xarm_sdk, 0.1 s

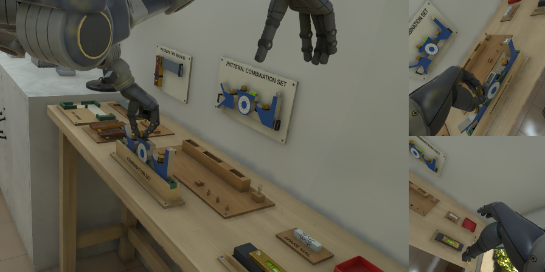R 410 -320 442, 0 0 -100, 100 0 0, 96, tips 15 -12 123, 21 106 124, 4 106 125, -13 107 122, -28 104 102. L 409 176 125, -1 1 -100, -88 48 1, 8, tips 17 -35 124, 23 -59 125, 5 -57 124, -10 -40 59, -21 -40 54. Base. Camera -96 -798 534, 56 75 -34, 82 -56 12
right.set_servo_cartesian([409.9, -319.7, 442.3, -179.9, 0.1, 90.0])
right.set_gripper_position(850)
right.move_thumb(15.0, -12.1, 123.1)
right.move_index(21.1, 105.7, 124.2)
right.move_middle(4.0, 106.3, 125.3)
right.move_ring(-12.5, 106.7, 121.6)
right.move_little(-28.1, 104.4, 102.2)
left.set_servo_cartesian([409.1, 175.5, 125.4, 179.4, 0.5, -118.4])
left.set_gripper_position(72)
left.move_thumb(16.9, -34.9, 123.5)
left.move_index(23.2, -59.1, 125.3)
left.move_middle(5.5, -57.0, 123.6)
left.move_ring(-9.9, -39.9, 59.3)
left.move_little(-21.3, -40.0, 53.6)
base.move(0.0, 0.0, 0.0)

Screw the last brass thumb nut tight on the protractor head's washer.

right.set_servo_cartesian([410.7, -320.1, 441.9, -179.9, 0.0, 90.0])
left.set_servo_cartesian([410.3, 176.3, 125.7, 179.8, 0.1, -137.9])
left.set_gripper_position(0)
left.move_thumb(16.6, -51.0, 117.5)
left.move_index(21.4, -48.0, 121.6)
left.move_middle(5.5, -50.9, 120.9)
left.move_ring(-9.9, -40.9, 57.2)
left.move_little(-21.2, -40.8, 52.3)
